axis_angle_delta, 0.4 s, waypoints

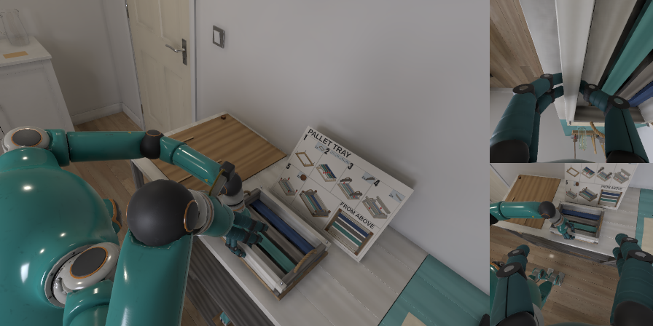R 283 -324 1258, 63 25 -73, 31 -95 -6, 126, tips 0 -75 146, 12 74 147, -12 74 147. L 454 -246 872, -1 -42 -91, 100 -3 1, 14, tips 0 16 145, 12 -15 146, -12 -15 147. Base. Camera 47 -573 1683, 55 51 -66, 74 -67 10

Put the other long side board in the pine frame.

right position: 0.0 0.0 0.0; rotation: 0.17 -0.47 -0.87 0.1
left position: 0.0 0.1 0.0; rotation: 0.92 0.04 0.38 1.0; gripper: 1.7; thumb: 0.0 0.3 0.0; index: 0.0 -0.2 0.0; middle: 0.0 -0.2 0.0
base: 0.0 0.0 0.0
